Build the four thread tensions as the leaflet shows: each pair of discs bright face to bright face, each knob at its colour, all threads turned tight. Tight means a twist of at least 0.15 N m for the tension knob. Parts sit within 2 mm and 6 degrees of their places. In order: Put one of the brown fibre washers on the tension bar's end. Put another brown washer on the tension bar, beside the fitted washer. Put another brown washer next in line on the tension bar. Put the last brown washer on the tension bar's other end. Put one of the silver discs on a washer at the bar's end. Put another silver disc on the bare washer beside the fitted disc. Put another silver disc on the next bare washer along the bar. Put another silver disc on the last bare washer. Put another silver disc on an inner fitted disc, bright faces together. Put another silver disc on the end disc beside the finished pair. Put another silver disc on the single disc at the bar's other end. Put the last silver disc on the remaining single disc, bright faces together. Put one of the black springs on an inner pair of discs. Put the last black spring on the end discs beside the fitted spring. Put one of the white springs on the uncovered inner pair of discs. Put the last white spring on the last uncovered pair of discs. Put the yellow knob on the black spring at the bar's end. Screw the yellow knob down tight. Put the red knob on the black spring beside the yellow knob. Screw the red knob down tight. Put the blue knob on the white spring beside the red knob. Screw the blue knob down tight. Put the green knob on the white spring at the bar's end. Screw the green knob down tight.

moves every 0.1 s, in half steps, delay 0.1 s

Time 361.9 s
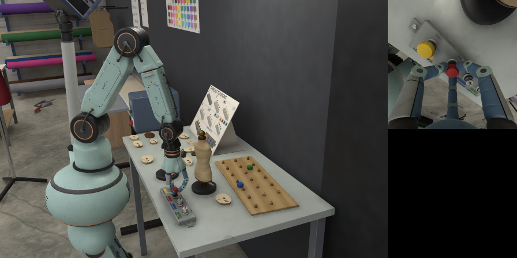C521 R474678563500600500558501418022t500481647i517507647m484511646e445535572

Rt500496499i504502499m496503499
Rt500491499i507506500m491503500
Ri506506500m493502500
Rt500496501i503504501
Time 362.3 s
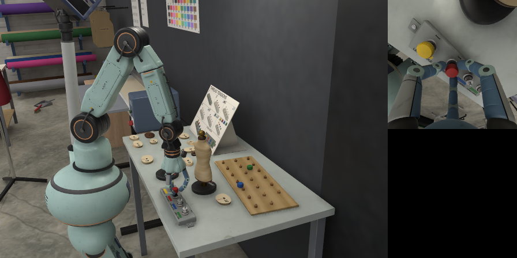C521 R474678563500600500557500418038t500473646i523512646m477515646e445535572

R498498499t500499500i501502500m499500500
R500486500
R501472498
R505464491
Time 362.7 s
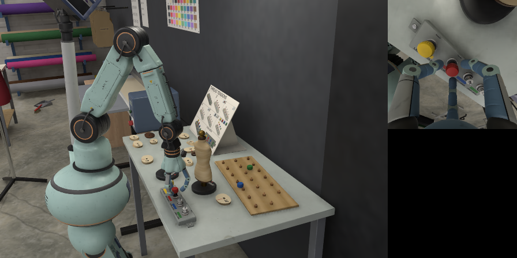C521 R474675563500600500557500418040t500472646i524513646m476515646e442533573

R510464483
R524468465500496500500
R538468448500492500500
R549474442500490500500
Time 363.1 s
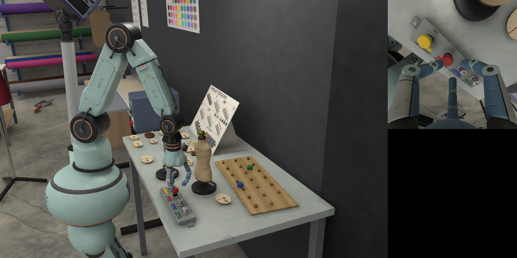C521 R479667555500600500560500420040t500472646i524514646m476515646e438531571

R557478445500488500500
R567484451500484500500
R572488458498482499500
R574492471498480499500
